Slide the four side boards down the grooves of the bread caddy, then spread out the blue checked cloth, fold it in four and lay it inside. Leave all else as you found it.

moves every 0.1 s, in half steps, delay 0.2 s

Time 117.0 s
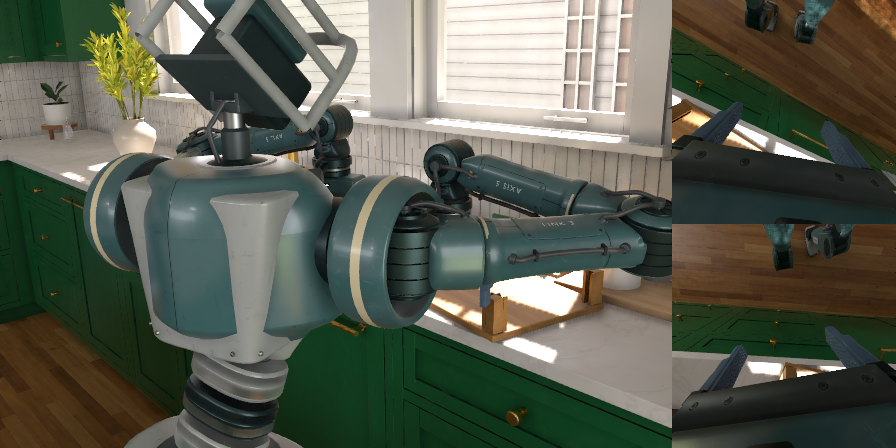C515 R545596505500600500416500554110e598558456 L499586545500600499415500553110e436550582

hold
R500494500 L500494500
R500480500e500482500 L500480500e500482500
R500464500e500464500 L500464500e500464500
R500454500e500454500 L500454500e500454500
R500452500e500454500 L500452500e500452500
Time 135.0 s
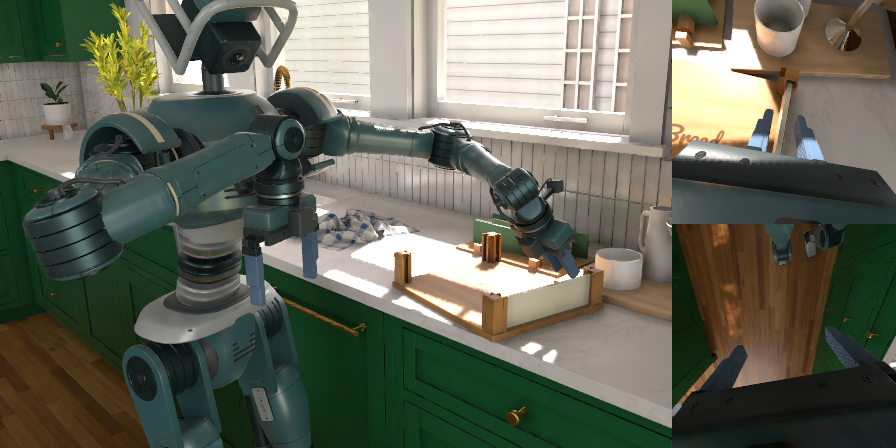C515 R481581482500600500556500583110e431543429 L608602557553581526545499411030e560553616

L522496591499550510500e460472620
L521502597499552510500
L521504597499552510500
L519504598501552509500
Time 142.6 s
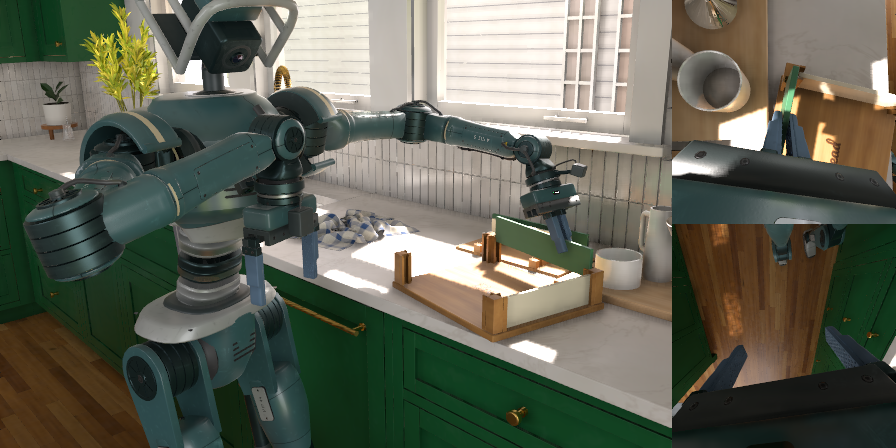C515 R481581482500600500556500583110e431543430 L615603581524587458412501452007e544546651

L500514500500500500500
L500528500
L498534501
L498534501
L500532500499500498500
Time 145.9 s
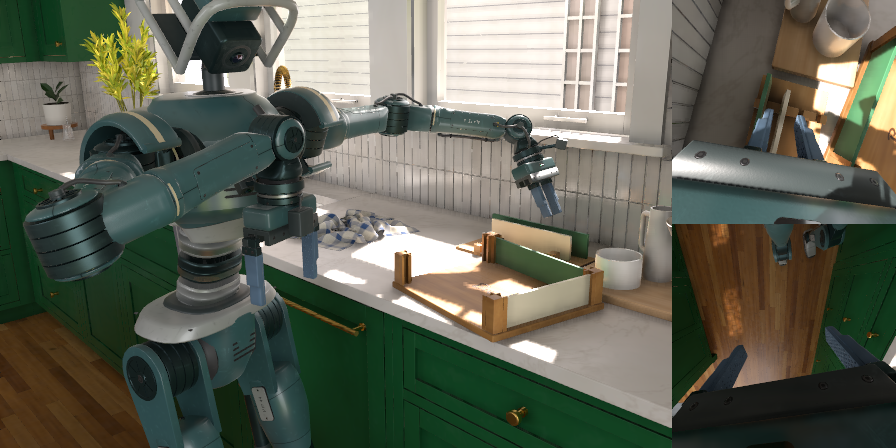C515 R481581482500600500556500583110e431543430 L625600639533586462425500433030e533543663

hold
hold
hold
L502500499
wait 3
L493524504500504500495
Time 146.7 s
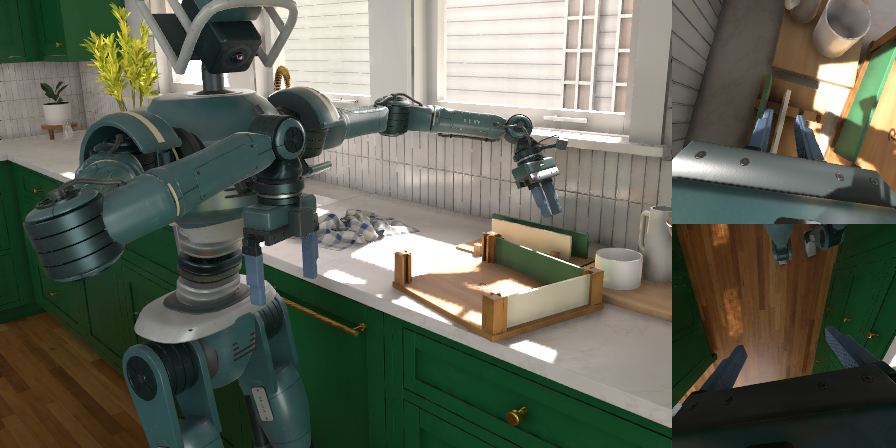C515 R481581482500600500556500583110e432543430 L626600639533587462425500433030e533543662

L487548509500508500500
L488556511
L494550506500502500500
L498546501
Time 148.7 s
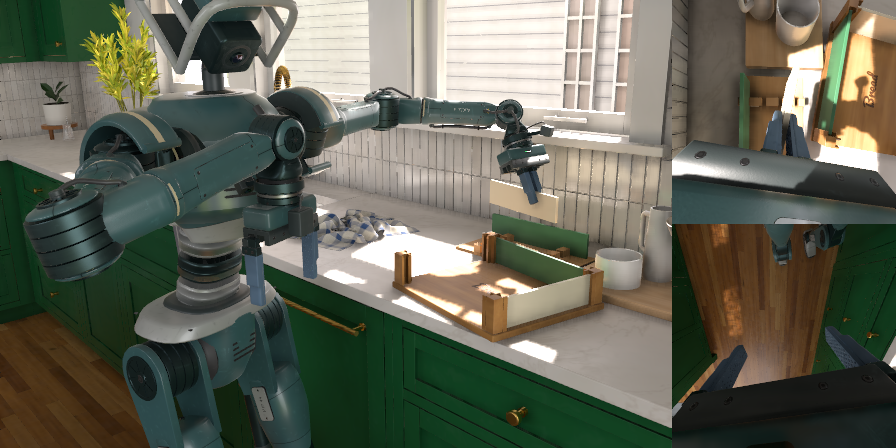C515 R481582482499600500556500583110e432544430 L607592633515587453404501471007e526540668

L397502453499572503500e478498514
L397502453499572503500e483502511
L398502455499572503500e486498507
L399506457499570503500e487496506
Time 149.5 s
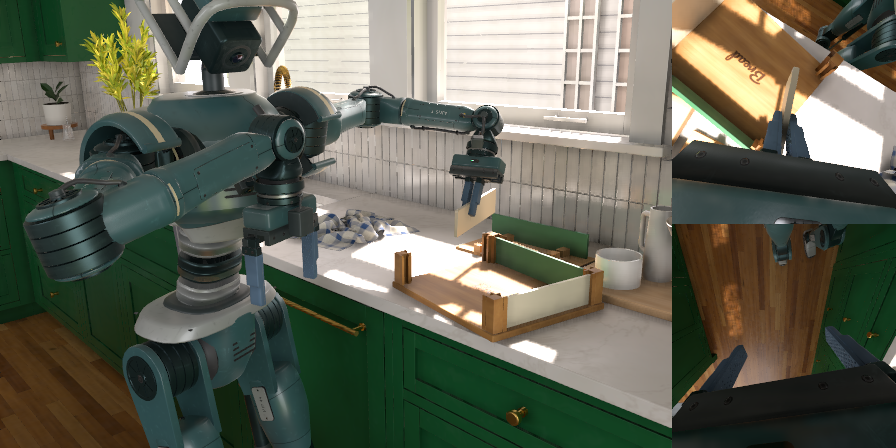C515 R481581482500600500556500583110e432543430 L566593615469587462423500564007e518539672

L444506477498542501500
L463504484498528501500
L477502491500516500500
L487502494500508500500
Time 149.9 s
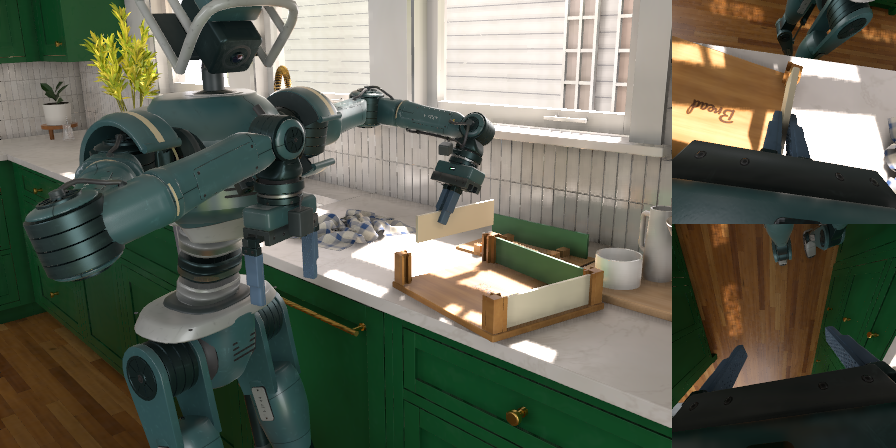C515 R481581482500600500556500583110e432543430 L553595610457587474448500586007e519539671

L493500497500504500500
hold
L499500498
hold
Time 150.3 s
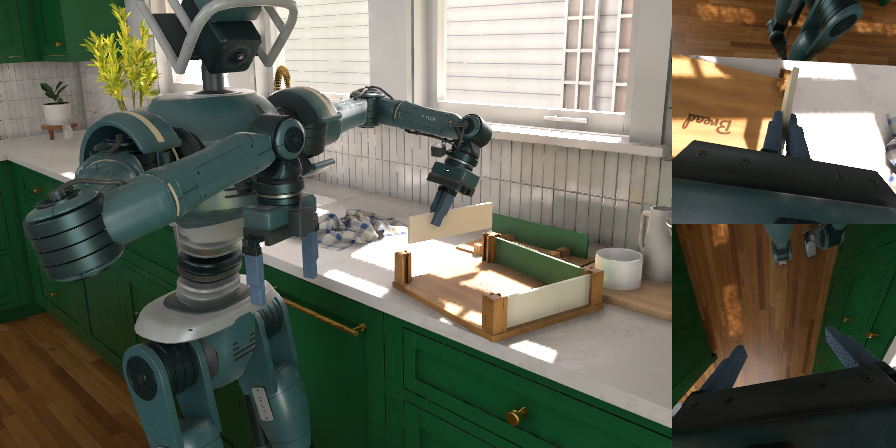C515 R481581482500600500556500583110e432543430 L551595609456587476452500588007e519539671

L500500500
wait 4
L499500498502500499500
L496502498504500495500
L493504497503500491500
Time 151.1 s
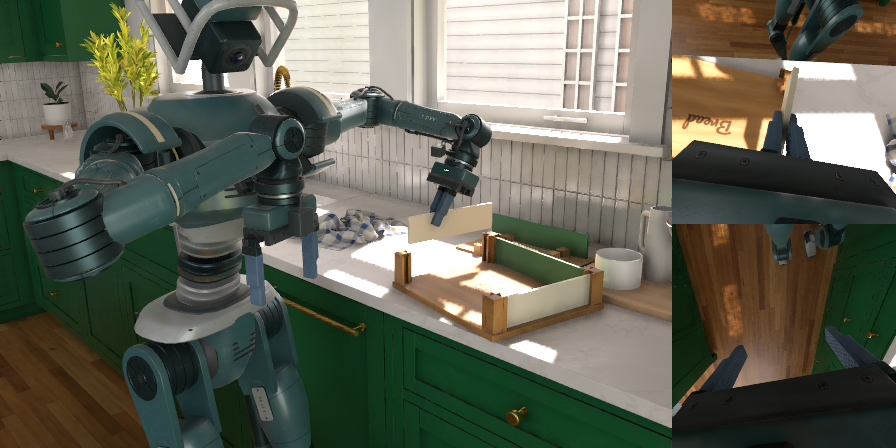C515 R481581482500600500556500583110e431543430 L551595609457587476452500588007e519539671

L493506500503500491500
L496510501503500493500
L497512499502500496500
L500512500502500496500
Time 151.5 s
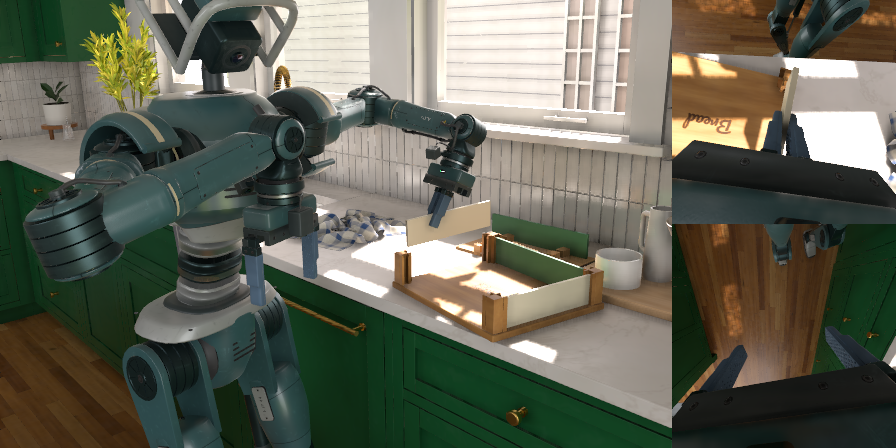C515 R481581482500600500556500583110e431543430 L549596609462590478452500588007e517539672

L500510500
L498510501502500499500
L496510498
L495510496
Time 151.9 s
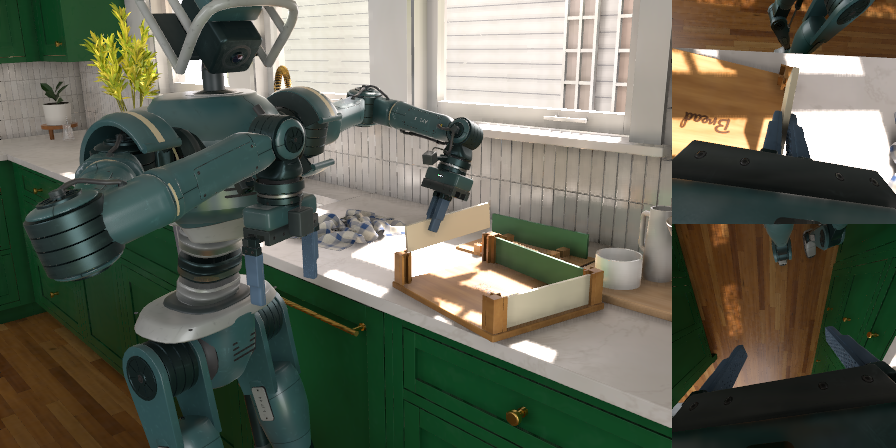C515 R481581482500600500556500583110e431543430 L549599609464591480452500588007e517538672

L496510498498500504500
L500510500497500507500
L500510500496500508500
L500510500496500505500
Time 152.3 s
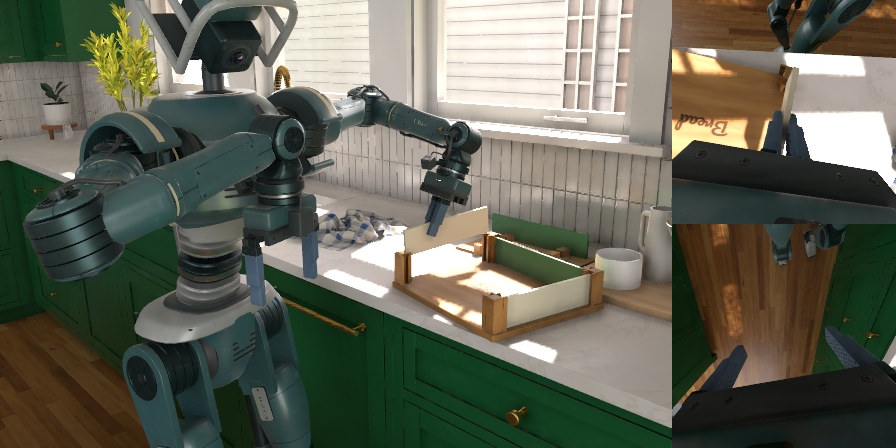C515 R481581482500600500556500583110e432543430 L549602608461590479452500588007e518539672

L500510500498500504500
L500508500498500504500
hold
hold
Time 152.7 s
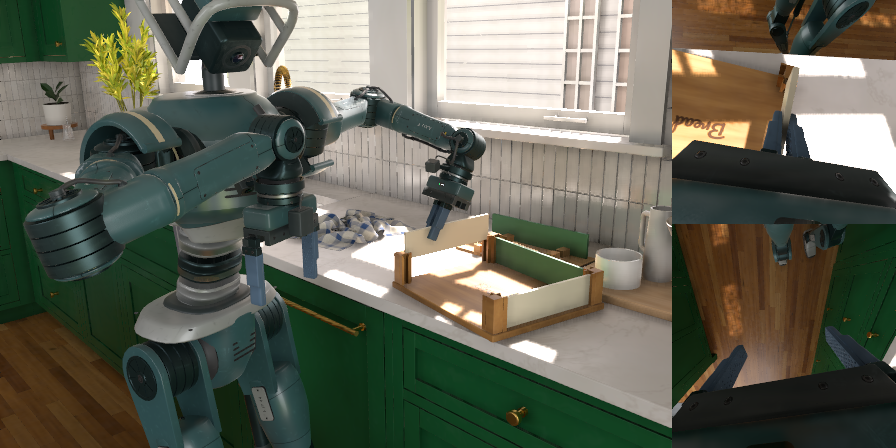C515 R481581482500600500556500583110e431543430 L549604608458588477452500588007e519539671

hold
L500514500
L500528500
L498534501
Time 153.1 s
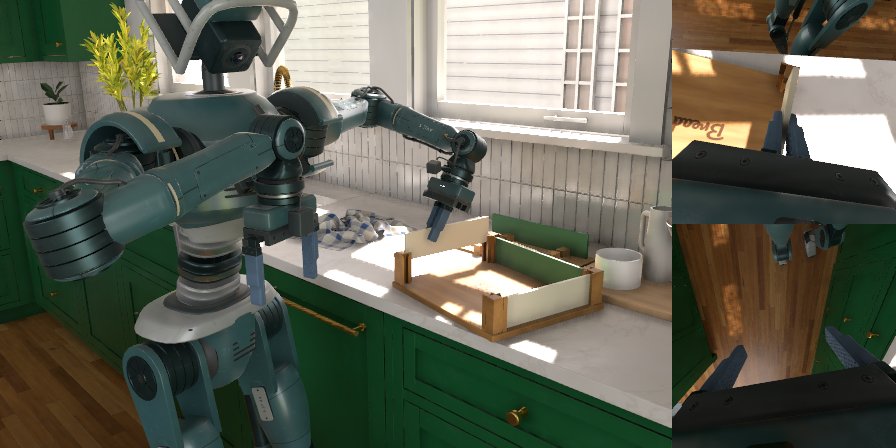C515 R481581482500600500556500583110e431543430 L549605608458588476452500588007e519539671

L500532500498500501500
L500532500499500503500
L500530500
L500524500
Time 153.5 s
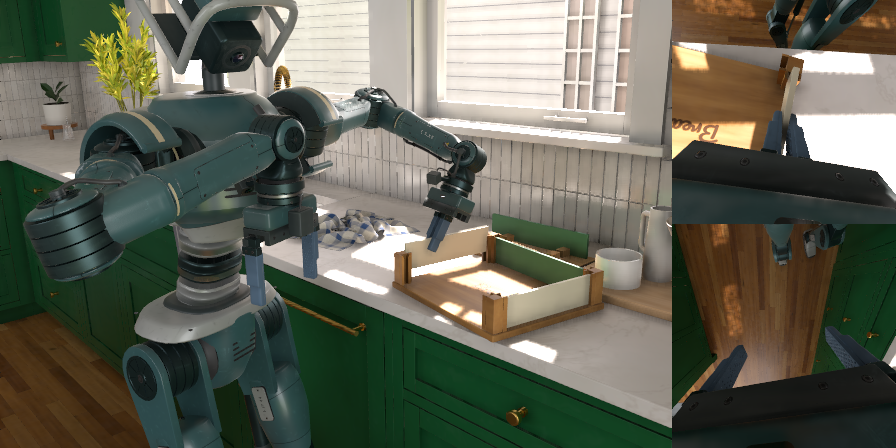C515 R481581482500600500556500583110e431543430 L549611608457587476451500587007e522539670

L498518501500500500517
L498510501
hold
hold
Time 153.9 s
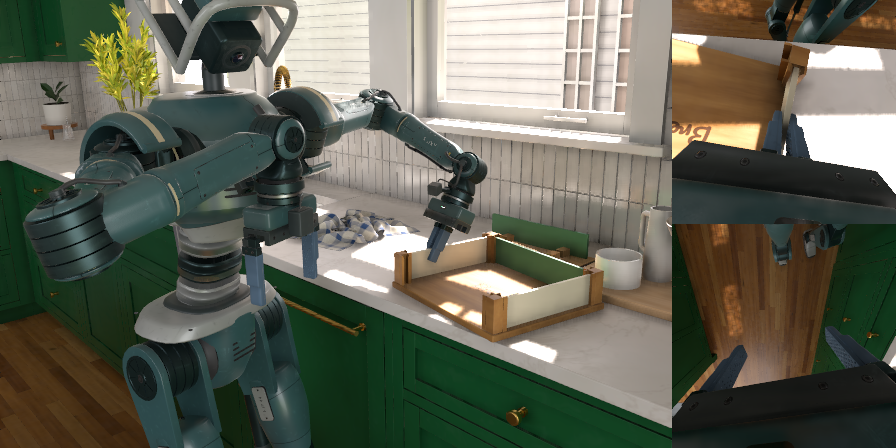C515 R481581482500600500556500583110e431543430 L549616608457587476451500587017e523540669

L501494502
L503462501
L504428499500500500506
L511420502500494500500
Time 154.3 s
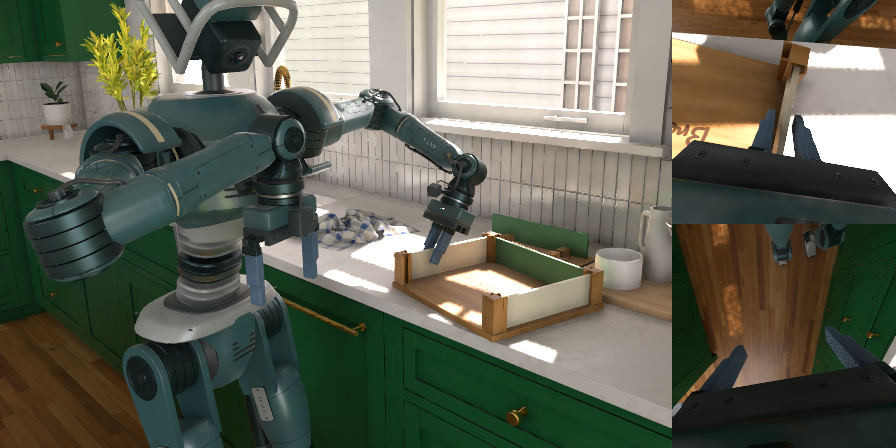C515 R481581482499600500556500583110e431543430 L549613609457587476452500587024e522539670

L527434508500484500500
L562462521500462500500e493504504
L593488532500442500500e503512501
L609500538498434501500e511508495
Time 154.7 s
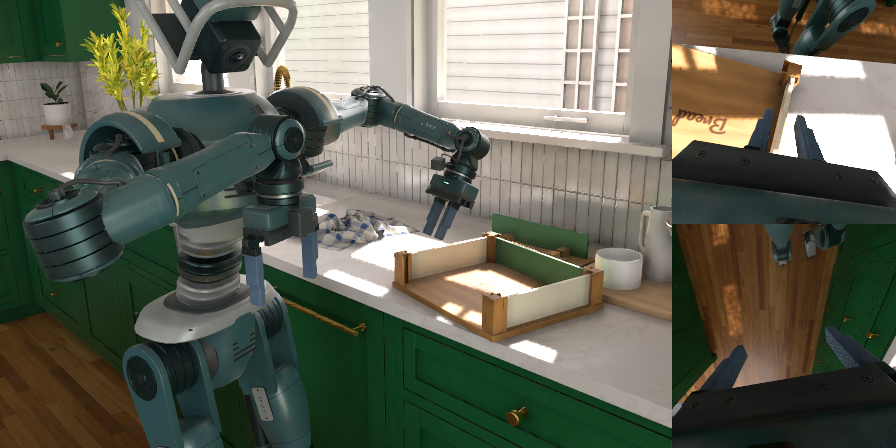C515 R481581482500600500556500583110e431543430 L556599611461587470439500580030e519539671

L615504539500432500500
L616506540502432499500
L616504540501432497500
L617504542501432497500
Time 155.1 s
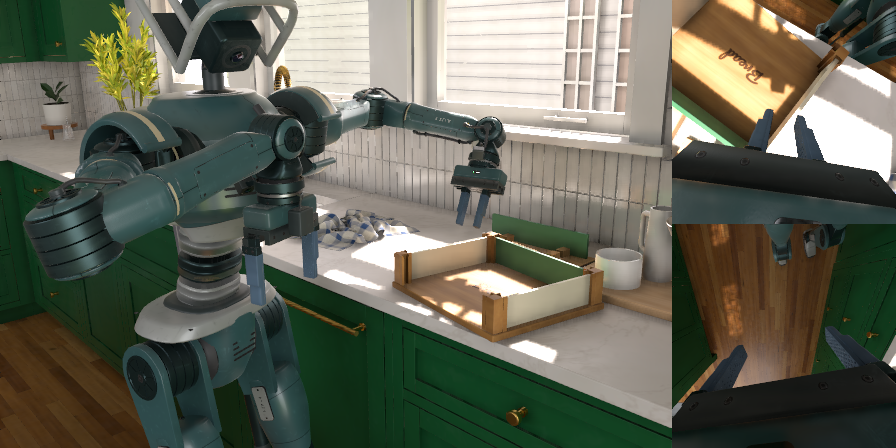C515 R481581482500600500556500583110e431543430 L578599618477587456411499546030e523540670

L618504544502430499500
L617506545502430499500
L617506545501432497500
L617504545501432497500
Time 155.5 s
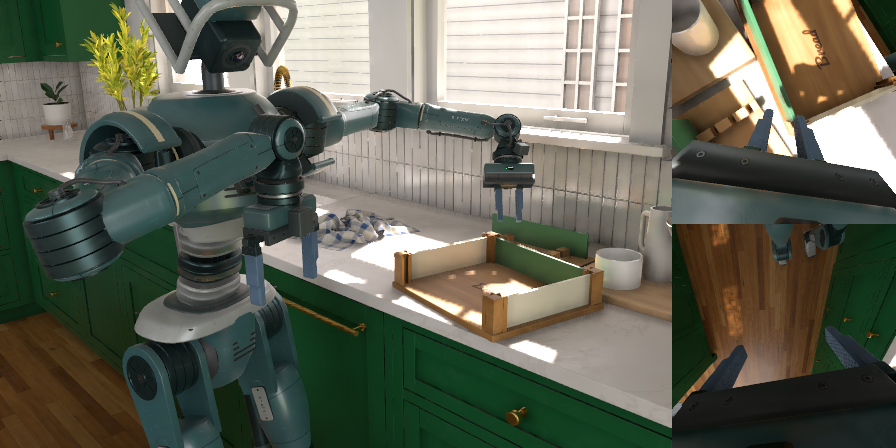C515 R481581482500600500556500583110e431543430 L606600629505587450401499489030e530542665

L614504544503432498500
L596504539503444498500
L572502529502458499500
L547502519502472499500
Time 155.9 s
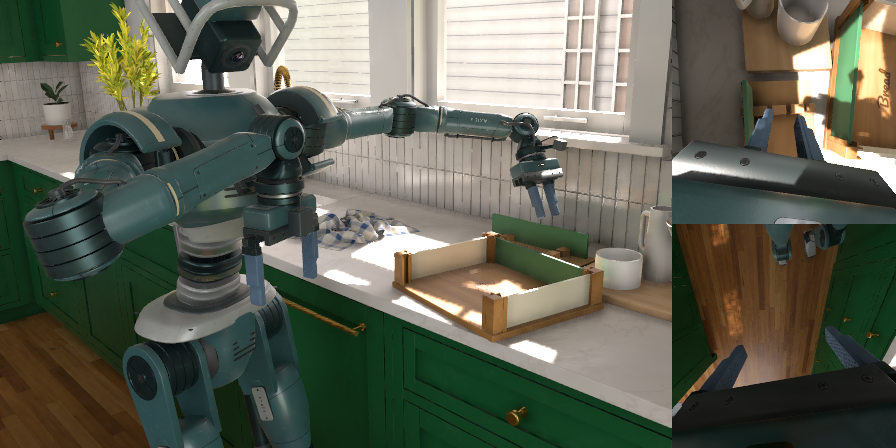C515 R481581482500600500556500583110e431543430 L630600639527587458416499445030e541545656

L527502511502484499500
L513502506
L506500501502498499500
hold
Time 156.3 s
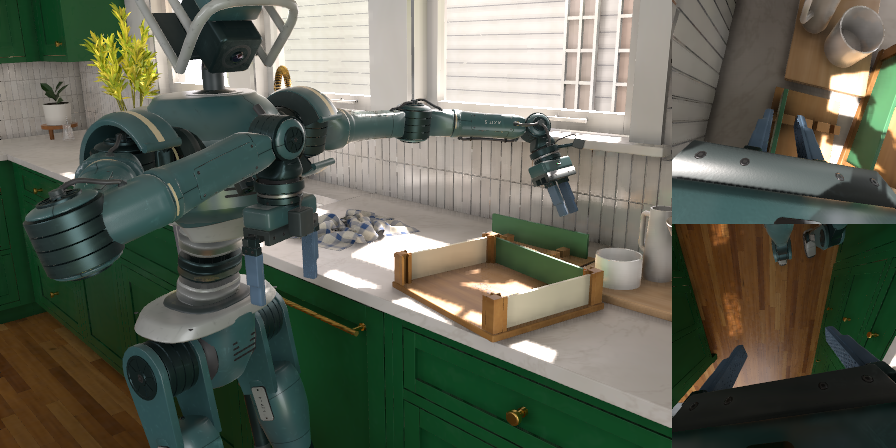C515 R481581482500600500556500583110e431543430 L637600642533587462425499434030e545546650

hold
hold
L490524507500504500496
L482546512500506500500
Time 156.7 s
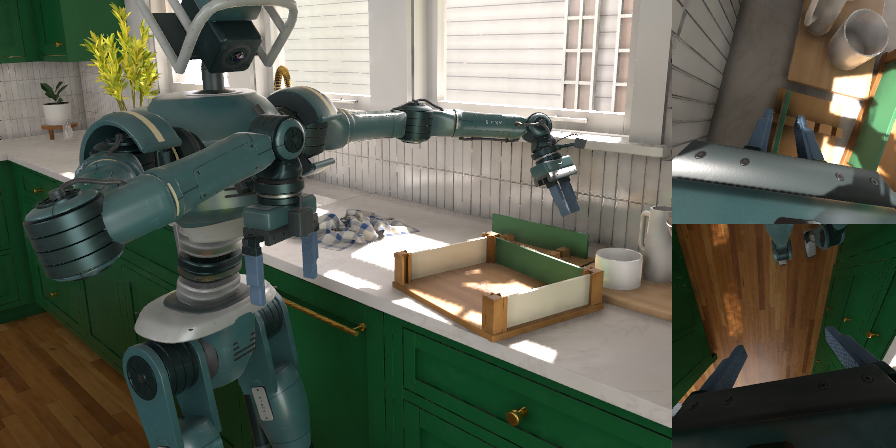C515 R481581482500600500556500583110e431543430 L637600642533587463425500434030e545546650

L486552512
L494548506500502500500
L498546501500502500500
L499542498
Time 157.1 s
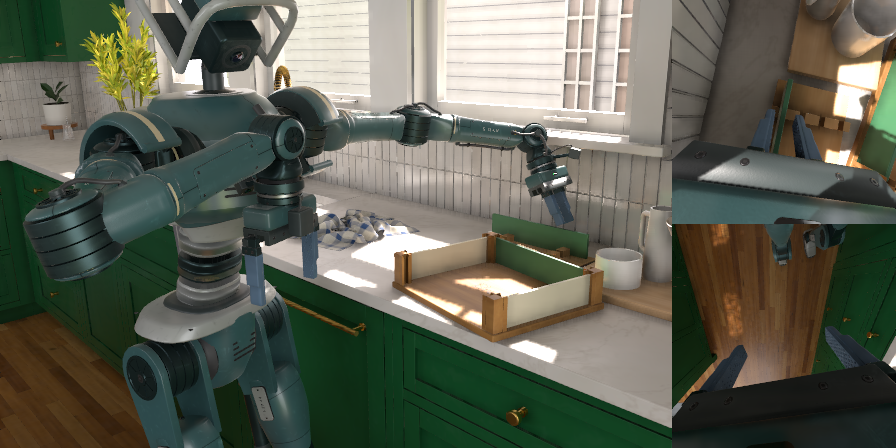C515 R481581482500600500556500583110e431543430 L634609644532587462424500436026e544549651

L500526500
hold
hold
L500500500500500500474
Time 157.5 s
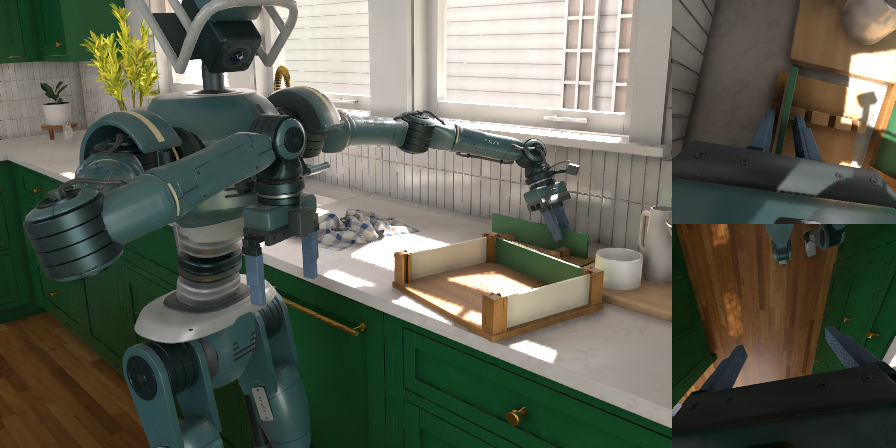C515 R481581482500600500556500583110e431543430 L634616644532587462423500436026e545552649

hold
hold
hold
hold
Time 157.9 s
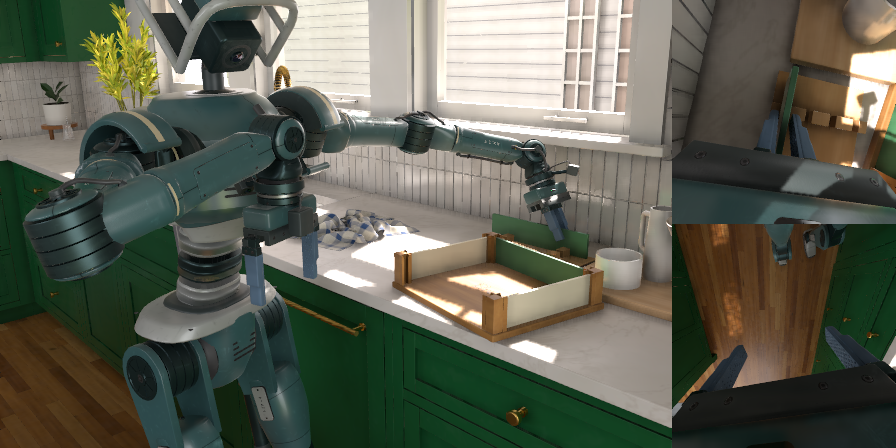C515 R481581482500600500556500583110e431543430 L634616644532587462423500436008e546552649

hold
L500496500
L500476500
L500452500
L500426500
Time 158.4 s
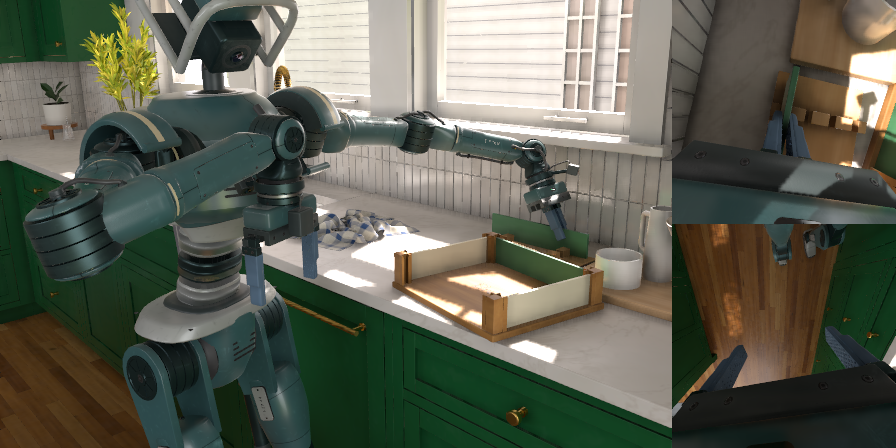C515 R481581482499600500556500583110e431543430 L635613643532587462423500436007e545551650

L499410498
L492412491
L483428478
L464458454500502500500
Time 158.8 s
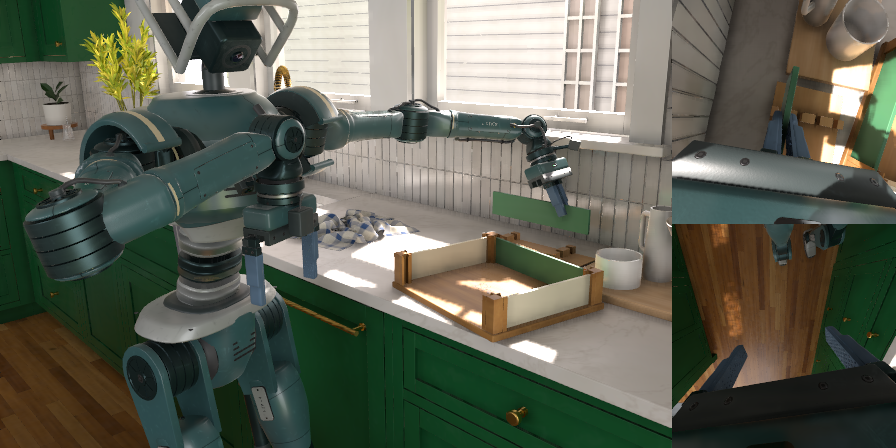C515 R481581482499600500556500583110e431543430 L633595642532587462423500436007e542545654

L443486430500504500500
L433502417500506500500
L431504414498506501500
L431504414498506501500
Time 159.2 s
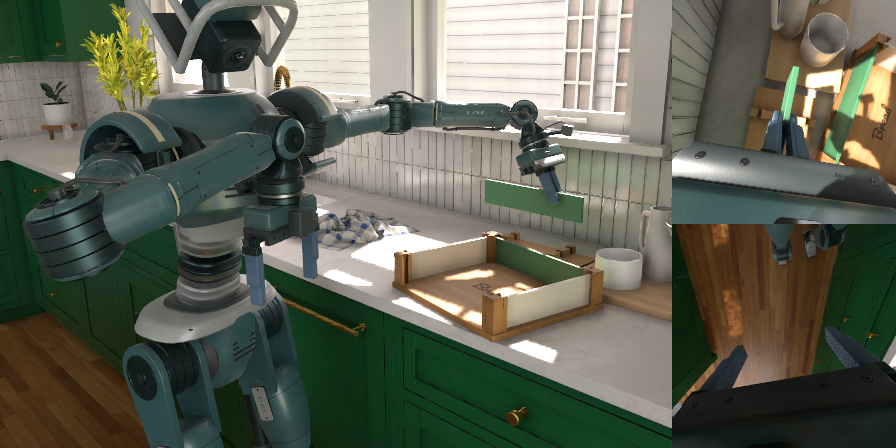C515 R481581482499600500556500583110e432543430 L623592629531587462422501438007e532542664

L431504414500506500500e473498521
L431502414499506498500e479500516
L431502414498506501500e486500512
L431504414498506501500e493498504
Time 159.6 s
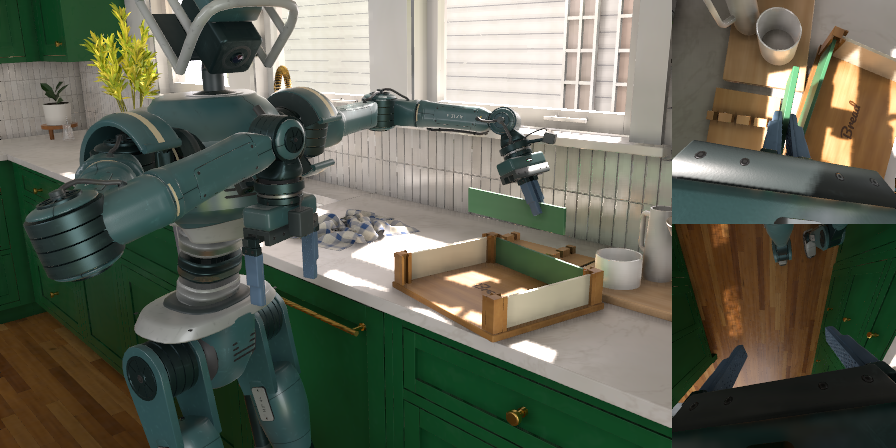C515 R481581482499600500556500583110e432544430 L605593608530587460419501441007e525541668

L432504416500506500500e501500502
L432504416500506500500e508502497
L432502413498506501500
L432502416498506501500
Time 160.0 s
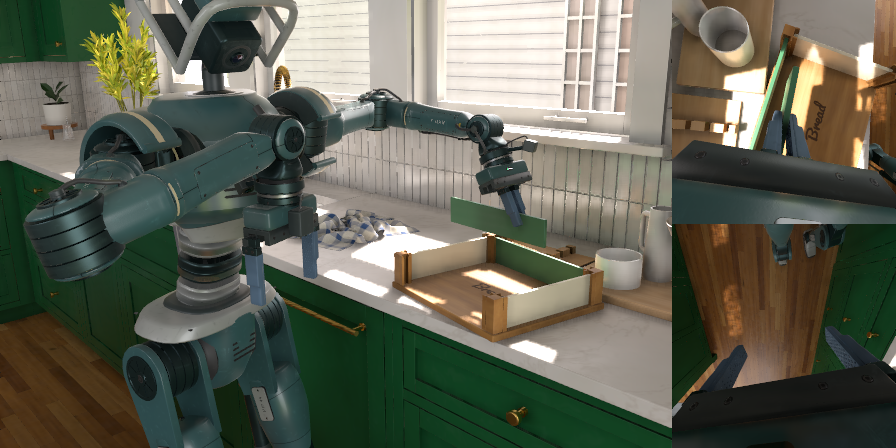C515 R481581482500600500556500583110e432543430 L592594592528587459417501444007e525541668

L431502414500506500500
L431502414500506500500
L431504414
L432504416500504500500
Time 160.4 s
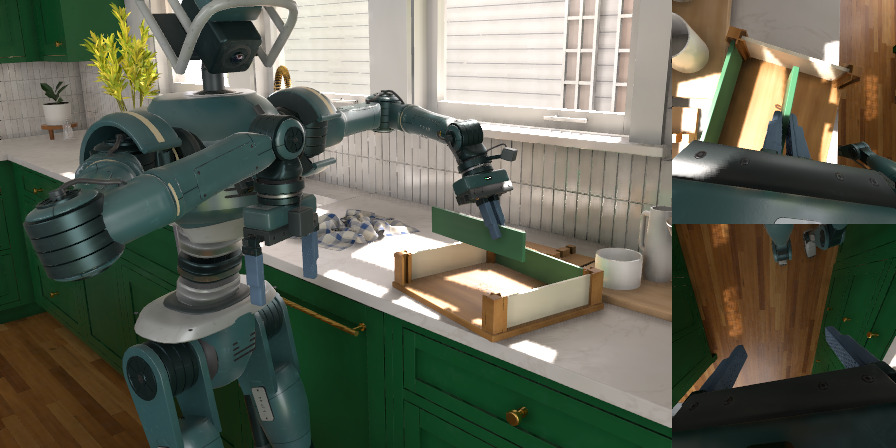C515 R481581482499600500556500583110e432543430 L577594573526587457414500448007e531542664

L434502419500506500500
L445502431
L457502447498502501500e538504460
L472500466498502501500
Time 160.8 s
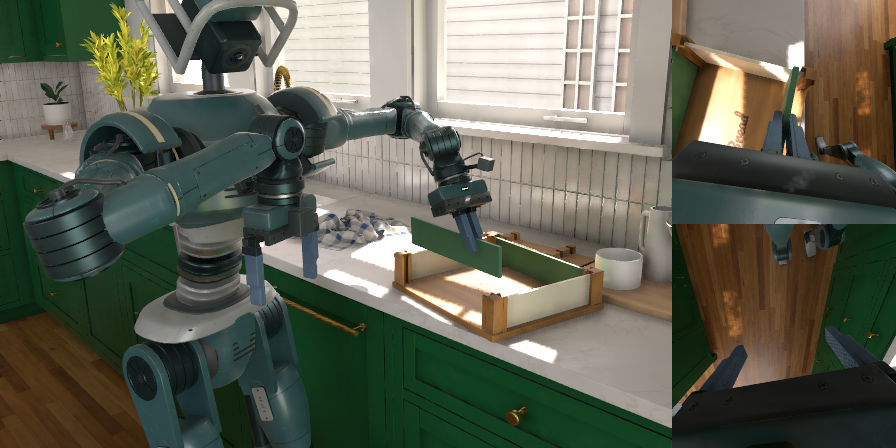C515 R481581482500600500556500583110e432543430 L561595555525587457413500451007e542545655

L484498479
L489500488500502500500
L494500494
L496500498
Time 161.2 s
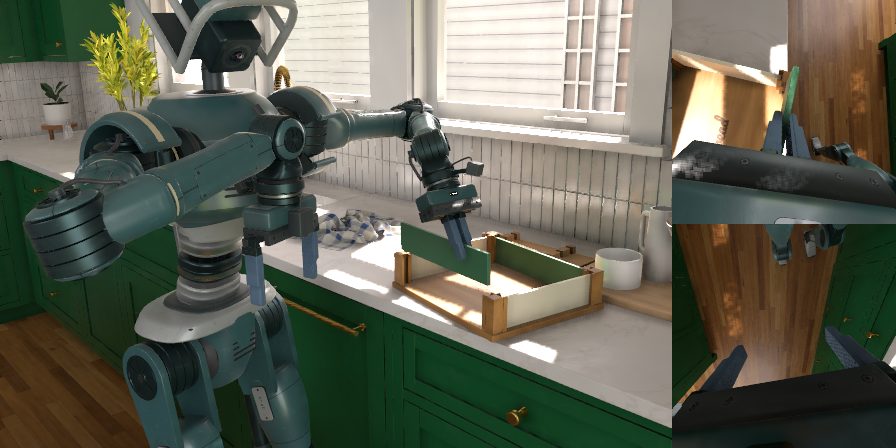C515 R481581482500600500556500583110e431543430 L558595551524587456412500452007e546545650

hold
hold
hold
L503502501504500502500
L507504503508500504500
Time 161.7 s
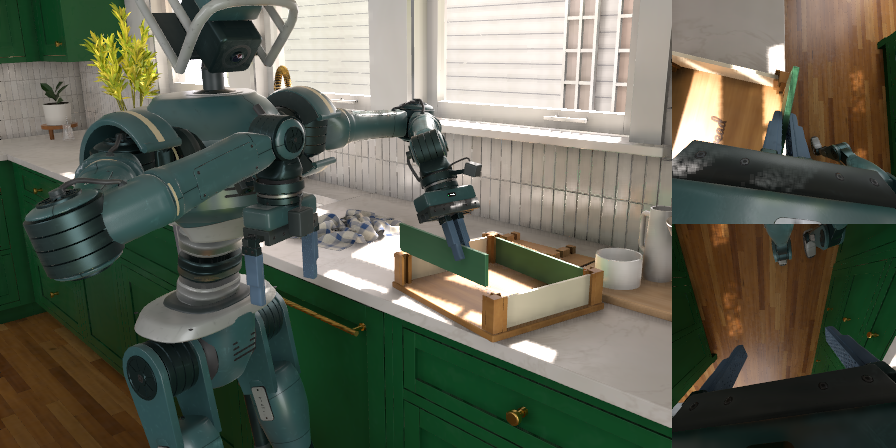C515 R481581482500600500556500583110e431543430 L558595551524587456412500452007e546545650

L507506503511500505500
L506508501511500505500
L503512501
L501512502504500502500
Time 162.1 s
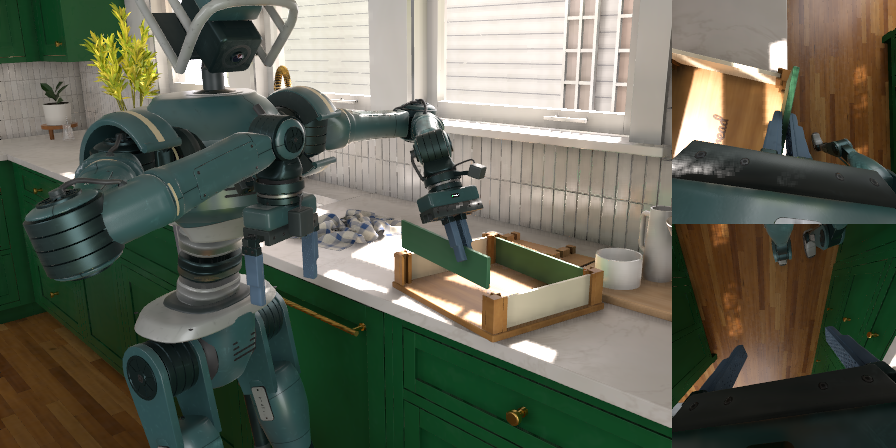C515 R481581482500600500556500583110e431543430 L559596551521590461412500452007e548546647

L499512503
L500510500
L502510496
L501510494
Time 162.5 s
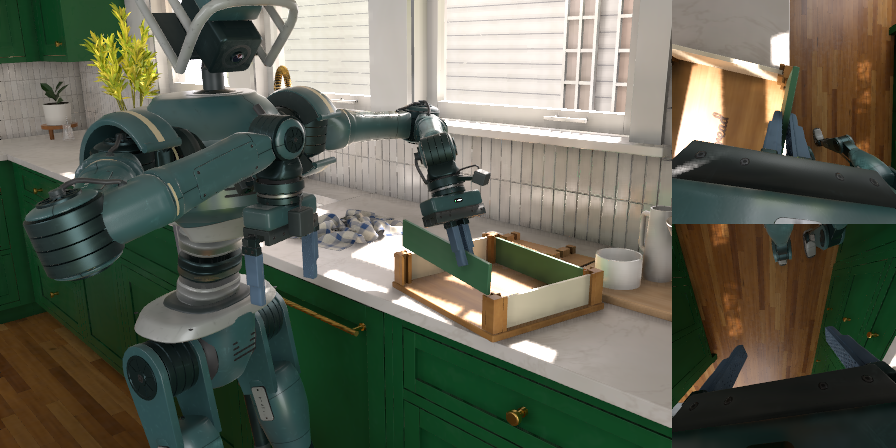C515 R481581482500600500556500583110e431543430 L559599551520591463412500452007e548546646

L501510497499500498500
L502510499496500498500
L500510500493500497500
L500510500
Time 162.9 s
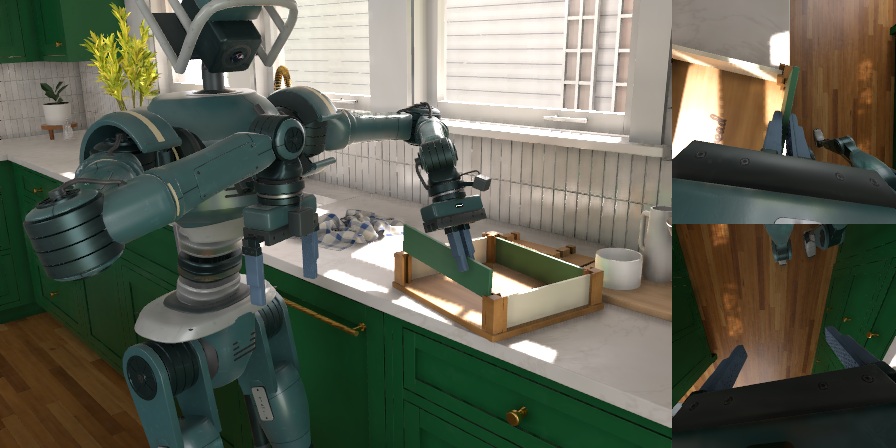C515 R481581482500600500556500583110e431543430 L559601550521590463412501452007e548547646

L498510501496500498500
L498508501
hold
hold
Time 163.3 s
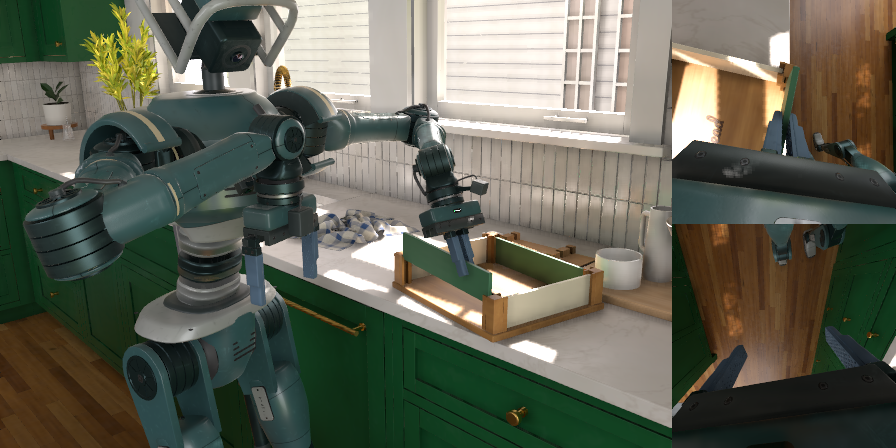C515 R481581482500600500556500583110e431543430 L559604551523588459412500452007e547548648

hold
L500514500
L500528500
L498534501497500499500
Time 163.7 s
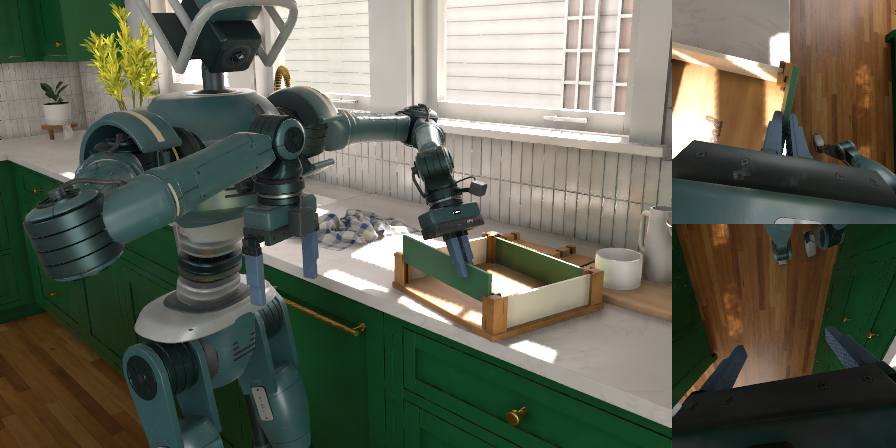C515 R481581482500600500556500583110e431543430 L559605551523588459412500452007e547548647

L498532501
L498530501
L499530498
L497526499
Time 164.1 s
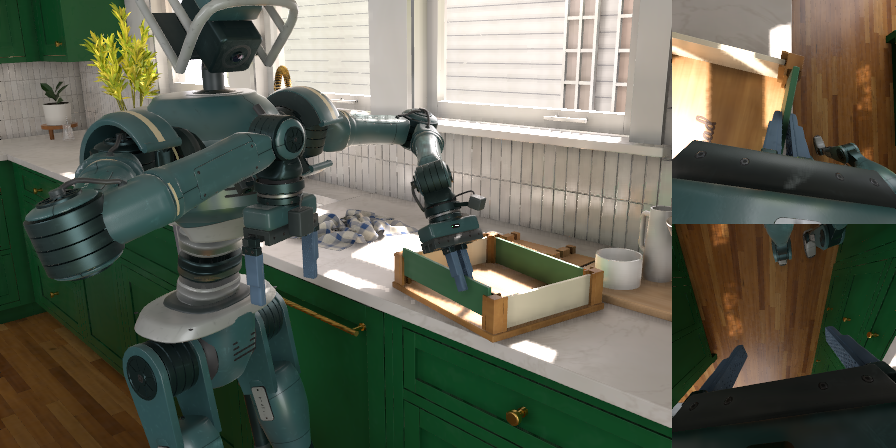C515 R481581482500600500556500583110e431543430 L559613551523588458412500452007e547551648

L497520499500502500516
hold
hold
hold
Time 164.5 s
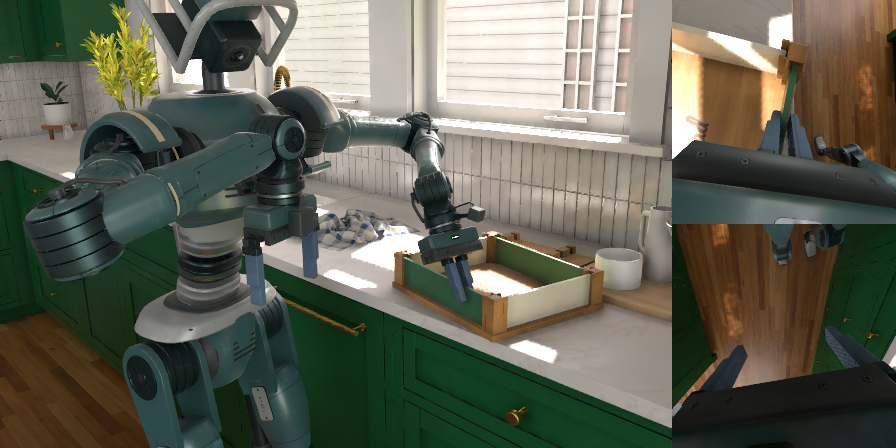C515 R481581482500600500556500583110e431543430 L559616551523588458412500452020e547552647

L501494502
L501462502
L500428500500500500527e498472508
L497412495e502466506
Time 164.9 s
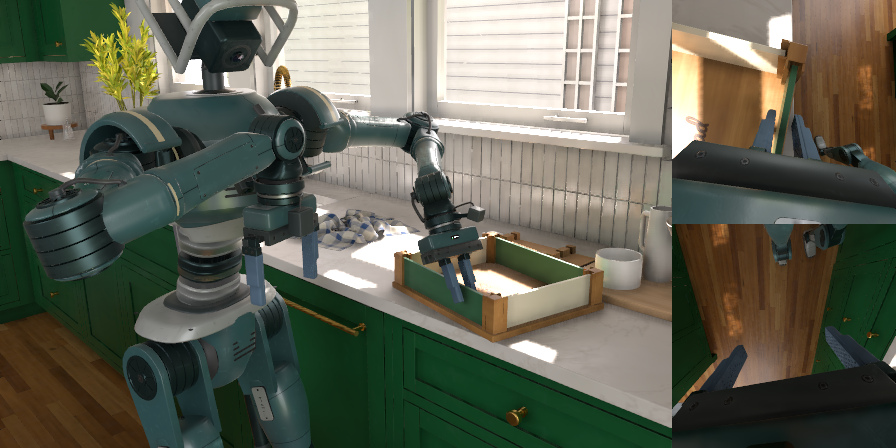C515 R481581482499600500556500583110e431543430 L559613551523588458412500452023e547551648

L493408490500504500500
L484402479497512499500
L471400467494522499500
L453410452493530497500
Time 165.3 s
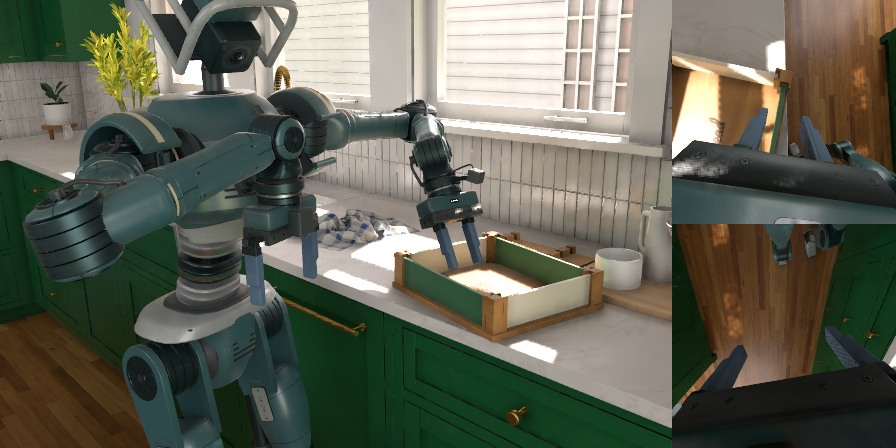C515 R481581482500600500556500583110e432543430 L556590548521587455409500458050e547545648

L441426441492532498500
L445442443492526498500
L458458456492516498500
L474474472492508498500
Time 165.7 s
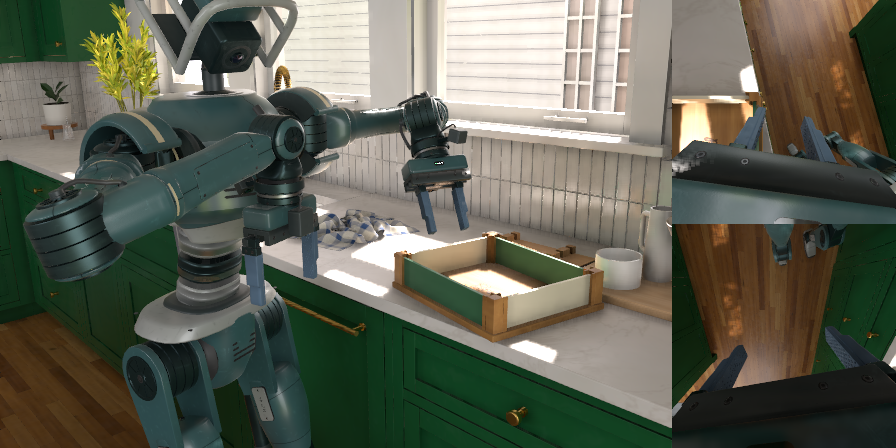C515 R481581482500600500556500583110e432543430 L546576538513584448403500477050e553541639

L486486486
L494492492
hold
hold
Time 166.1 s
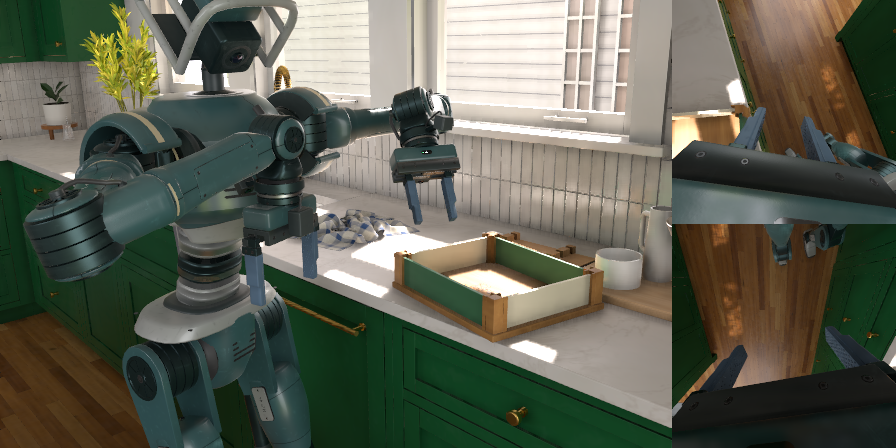C515 R481581482500600500556500583110e432543430 L542572533511582444402500480050e555540635

hold
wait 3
L499500503
hold
hold
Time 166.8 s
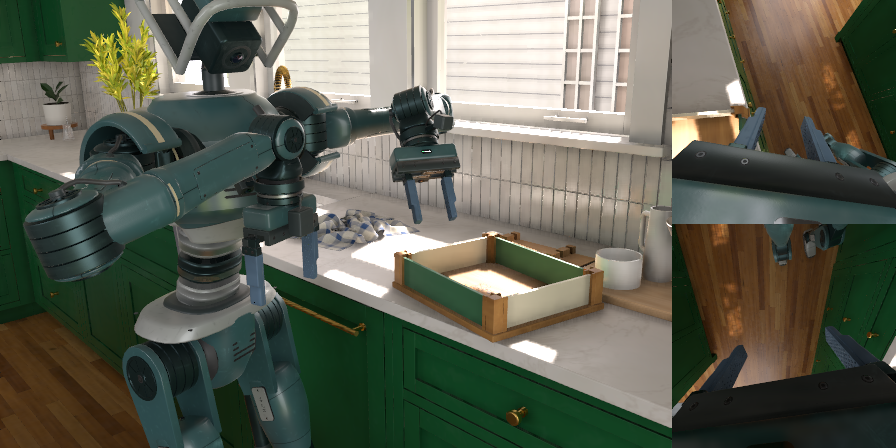C515 R481581482500600500556500583110e432543430 L542572533511582444402500480050e555540635

hold
B499501502
B496502511
B492504524
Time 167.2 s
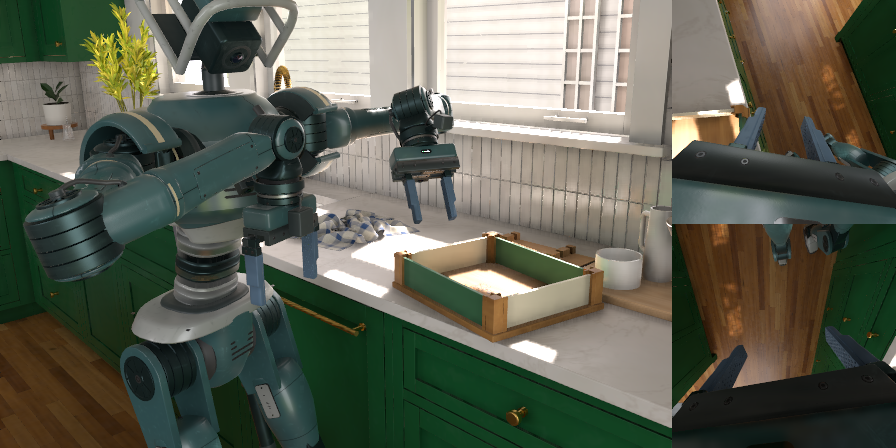C515 R481581482500600500556500583110e432543430 L542572534511582444402500480050e554540636

B488505537
B484507548
B481508557
B478510565
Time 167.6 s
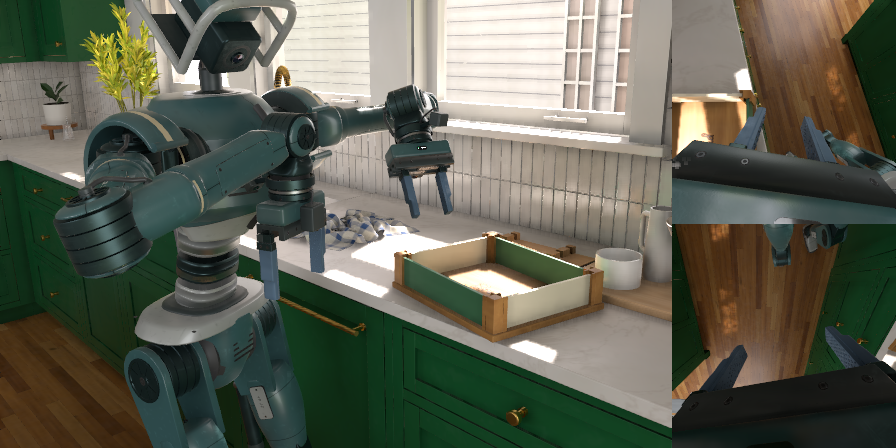C515 R488581493499600500545500589110e442543434 L541572552518582446405500468050e543540651

B476510571
B475510575
B474510576
B475510574
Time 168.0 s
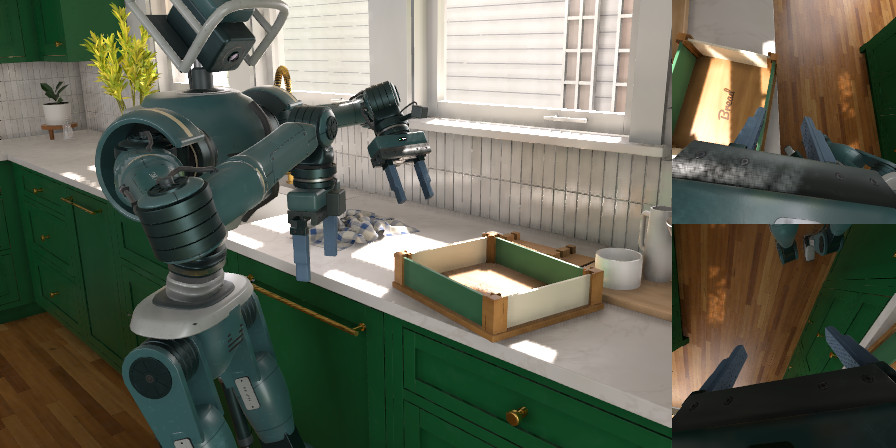C515 R494581514499600500524500597110e463543446 L534572583530582451415500448050e515540680

B476510571
B478509566
B480508559
B484507550
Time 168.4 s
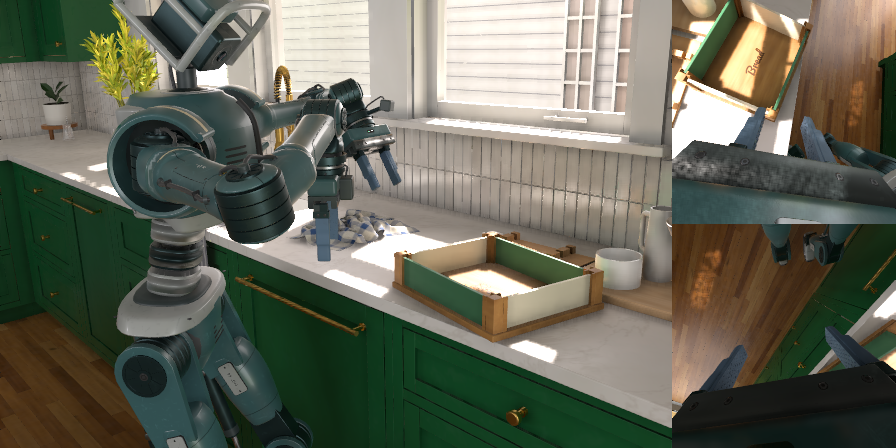C515 R497581533499600500506500600110e481543462 L522572608538582458426500433050e481540702

B488506539
B491504526
B495502514
L501500497 B499502507
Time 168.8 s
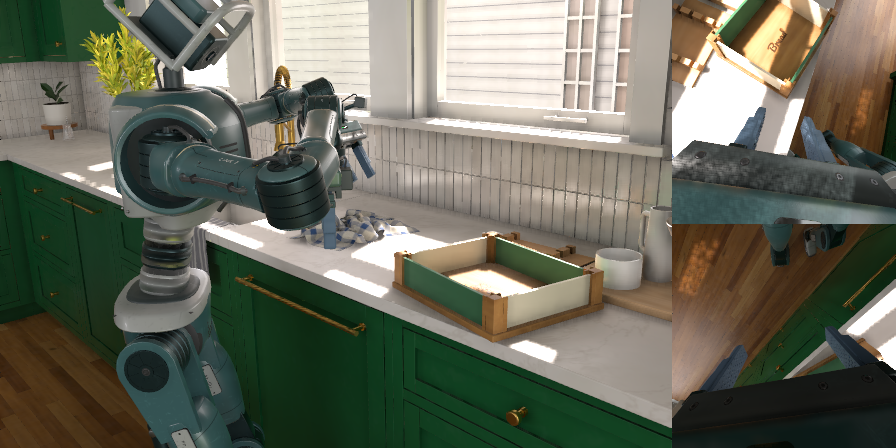C515 R496581545500600499493500600110e489543473 L512572623543582463435500424050e460540711

B500505512
B499509524
B497514538
B496519549
